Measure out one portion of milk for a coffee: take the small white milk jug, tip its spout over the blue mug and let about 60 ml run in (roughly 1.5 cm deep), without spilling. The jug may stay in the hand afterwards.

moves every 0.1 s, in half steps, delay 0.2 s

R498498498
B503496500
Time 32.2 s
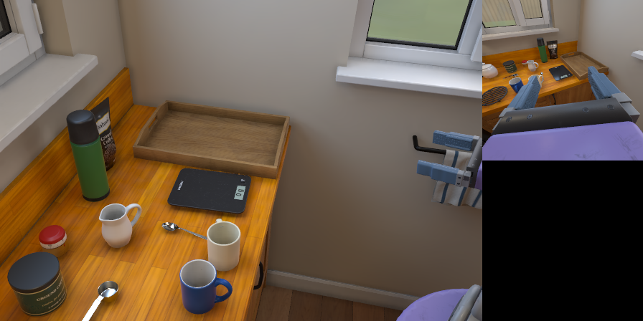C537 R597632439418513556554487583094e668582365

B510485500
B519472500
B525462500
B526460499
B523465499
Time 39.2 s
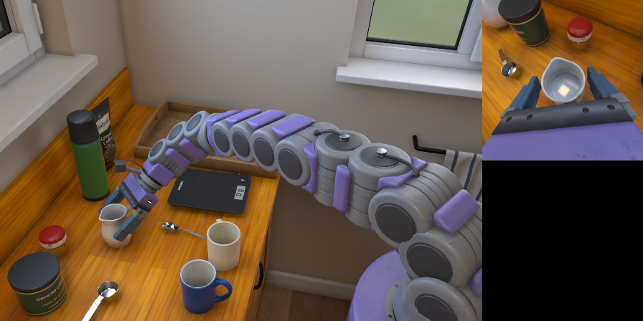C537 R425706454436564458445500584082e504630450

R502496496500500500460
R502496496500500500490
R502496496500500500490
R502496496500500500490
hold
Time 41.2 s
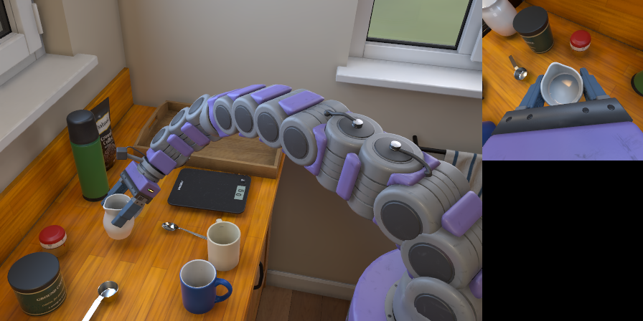C537 R429691451434564461449499586065e507610448

R558444462502518498500
R564452460504518494500
R574458457506520488500
R584464453509522482500
R592472448511524478500
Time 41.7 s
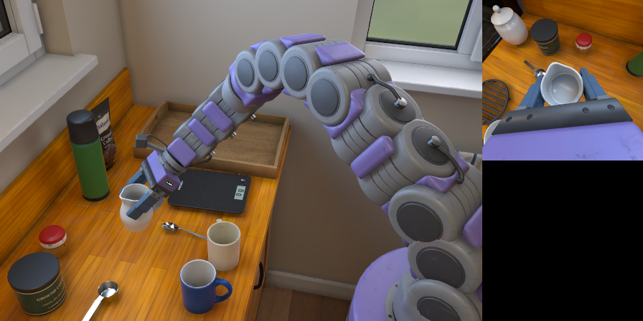C537 R445678442431568476465498594065e519585438

R594480448511524474500
R594490448511522470500
R592498452509522470500
R588504451509522470500
R586506453509522468500
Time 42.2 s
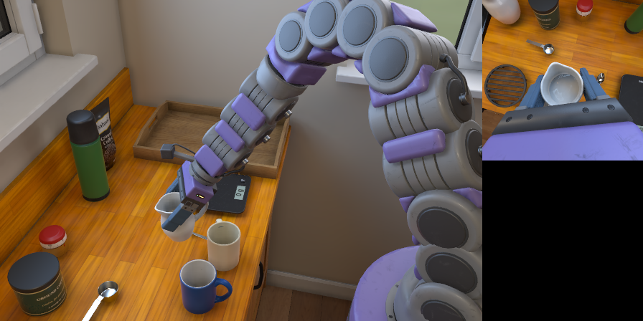C537 R470675428446584497485494599065e534569426

R584514451507522466500e471468431
R578518453505520466500e449472424
R572526457505518468500e443486430
R562526460505518472500
R545522468503514478500
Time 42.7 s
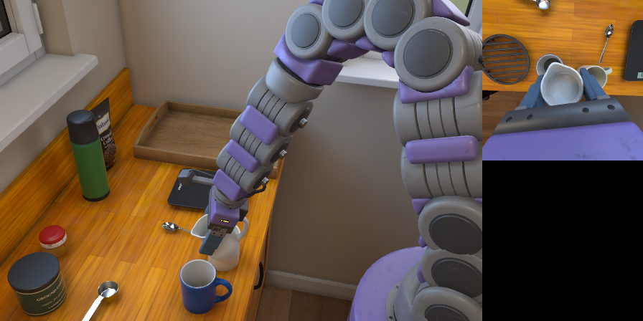C537 R491679416473596511501489599065e531562411

R531516479503508484500
R514508489500504492500
hold
hold
hold
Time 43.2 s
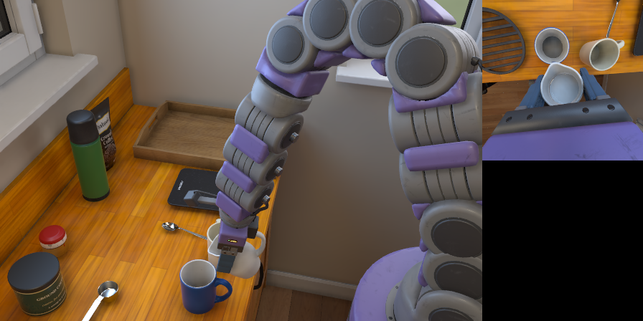C537 R498683412486598514507487599065e526564407

R504498498
hold
hold
R502496498500500498500
hold
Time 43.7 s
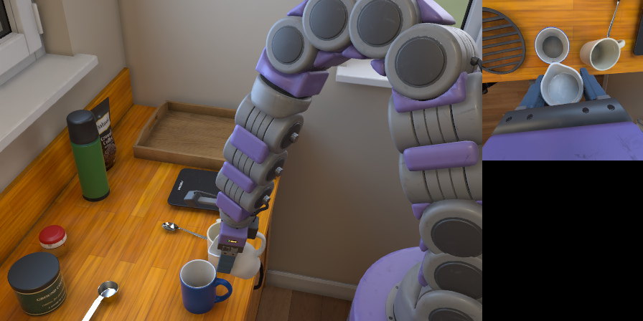C537 R498683412485598514507487599065e526564406

hold
hold
hold
hold
hold
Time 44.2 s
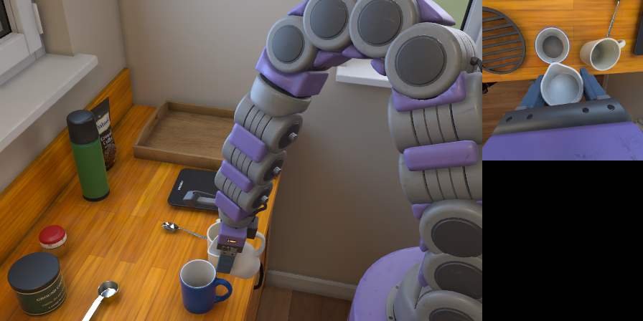C537 R498683412486598514507487599065e526564407

hold
R500502502502500494500e486510501
R498510504503500486500e478520509
R496518504503500478500
R496518504503500476500
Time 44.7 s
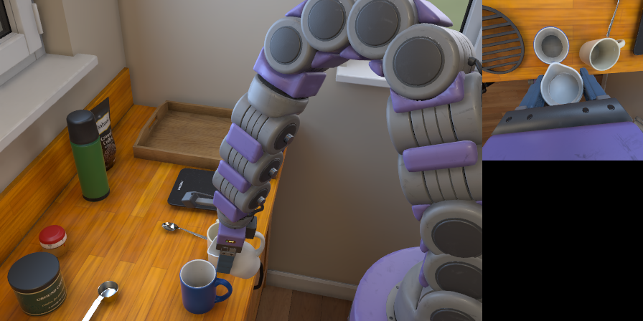C537 R498685412491599514506486599065e524566408

R500514500501502476500
R500510500503502476500
R502508498503500474500
R500506498503500474500
R502502498503500474500
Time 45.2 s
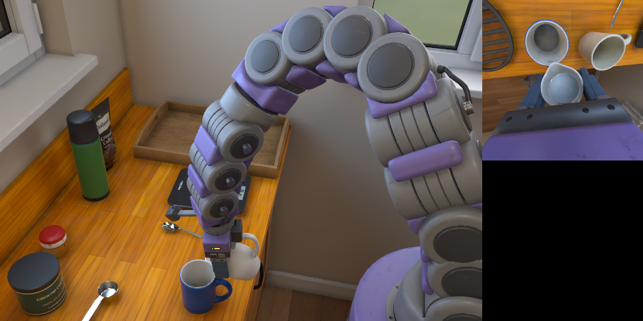C537 R497690413514598516503484599065e517575410

R502500498505500476500
R500500498505500476500
R500500500503500474500
R500500498503500474500
R498496498505500476500
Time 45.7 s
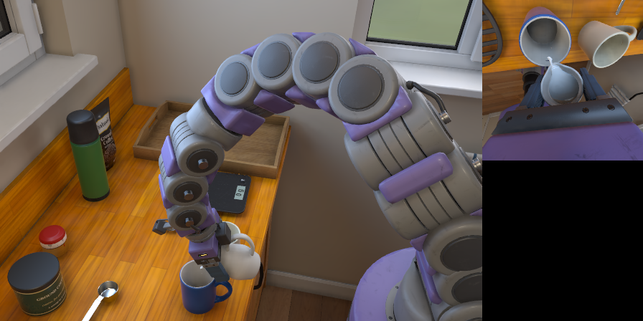C537 R498691413537591518499481598065e505582404

R500496498503498480500
R500496498503498486500
R502494500502500490500
hold
R502496500500500498500
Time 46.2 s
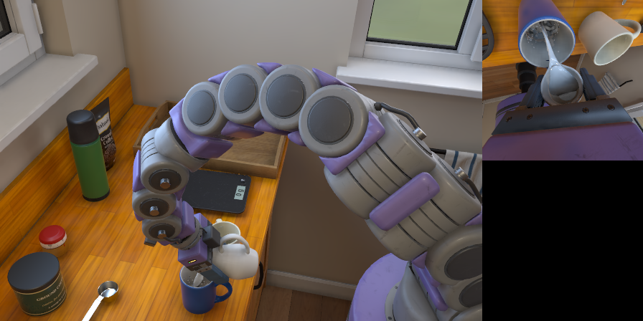C537 R497691413551583520495480598065e496587397

R502496500500500498500
R502496500500500496500
hold
hold
R504496500500500498500
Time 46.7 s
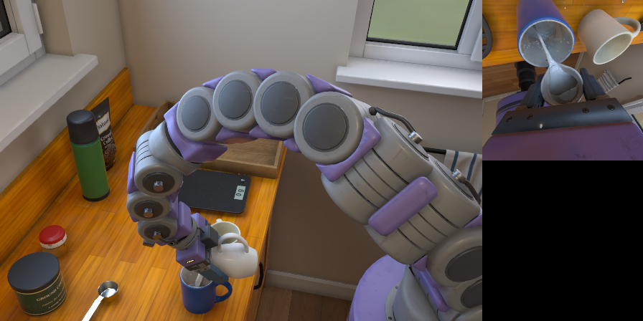C537 R497691413553582520495480598065e494588395

R502496500500500496500
hold
R502496500502500496500
R504494500500500498500
R504494500500500510500
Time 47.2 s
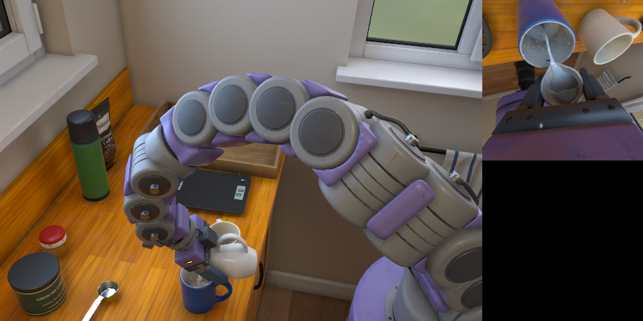C537 R497692413555581520494479598065e493589394

R504496502499500522500
R506496502497500530500
R504492504495500534500
R504490502495500536500
R502486502495500536500
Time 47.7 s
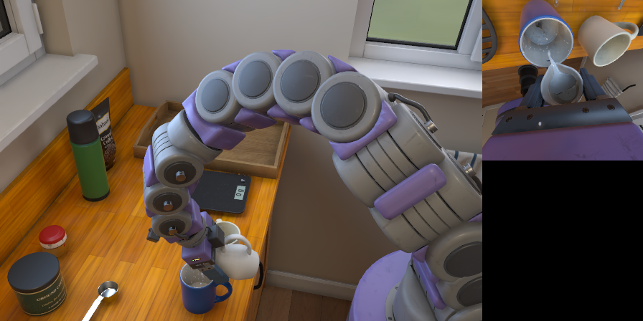C537 R497691413537591519498480598065e505583404

R500482502495496536500e559464532
R494478504497494536500e555460522
R492474506495492536500e553460518
R492472506495490536500e551462514
R494472510495490536500e544464508
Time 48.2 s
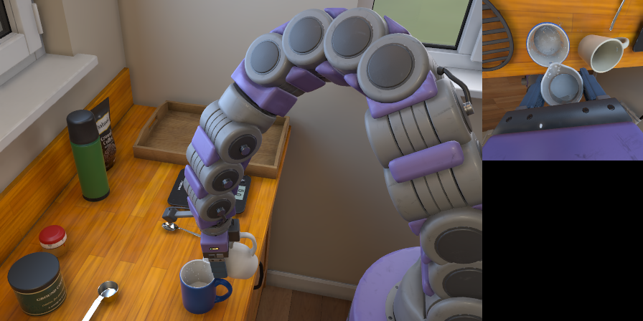C537 R495687414503599516500484599065e522572412

R492470512493490536500e545472514
R494472510491490536500e573492539
R496472510491490536500e607520566
R496472512491490536500e621538571
R493470516491490536500e614540559
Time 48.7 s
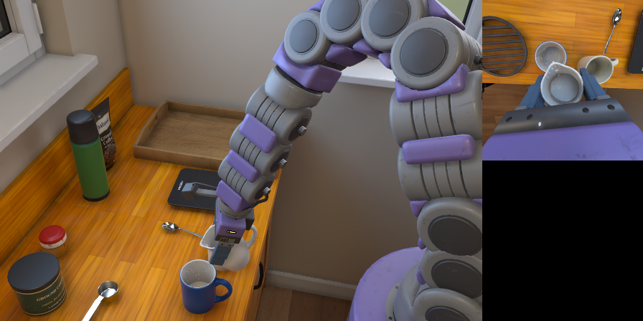C537 R493681416469595508495490599065e541568420

R491468522491490536500e602542550
R491468524491490536500e590538542
R491468524489490536500e577532535
R495470522491490532500
R497480514495494520500
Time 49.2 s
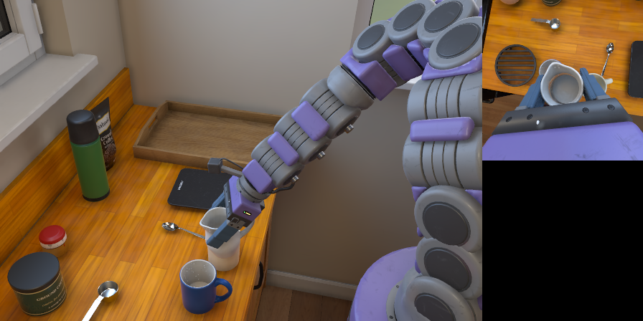C537 R489673422439579494488498599065e569579433

hold
hold
hold
hold
hold
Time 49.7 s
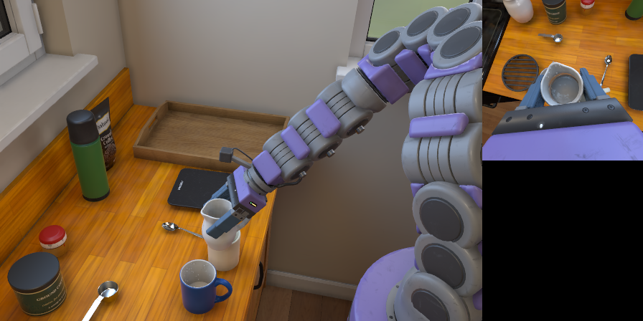C537 R489671424432573491486499599065e573582435

hold
hold
hold
hold
hold
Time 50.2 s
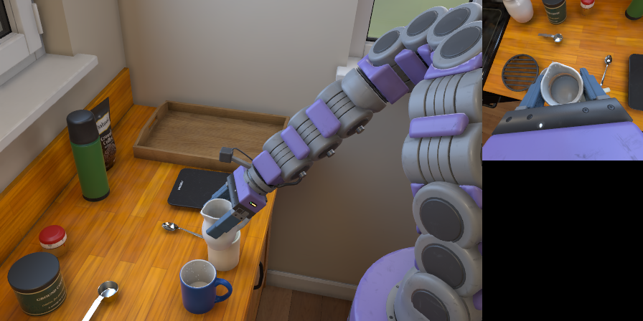C537 R489671424432573491486499599065e573582435

hold
hold
hold
hold
hold
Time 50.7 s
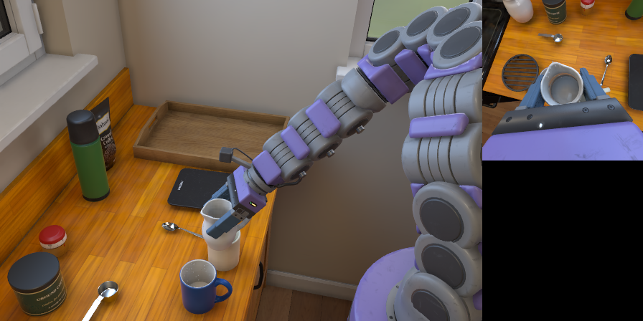C537 R489671424432573491486499599065e573582435

hold
hold
hold
hold
hold
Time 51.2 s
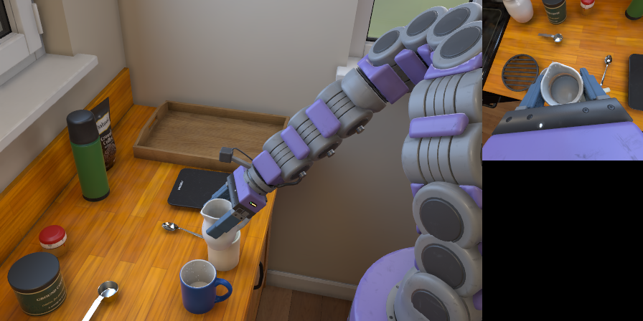C537 R489671424432573491486499599065e573582435

hold
hold
hold
hold
hold
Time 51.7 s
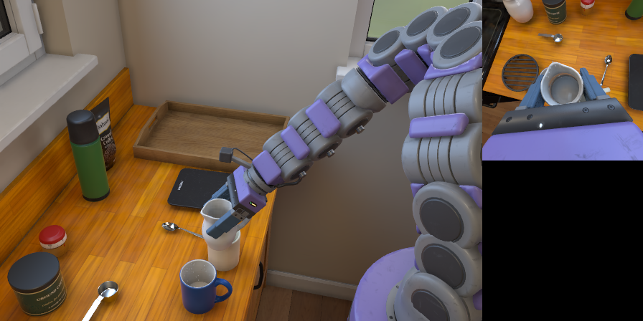C537 R489671424432573491486499599065e573582435

done
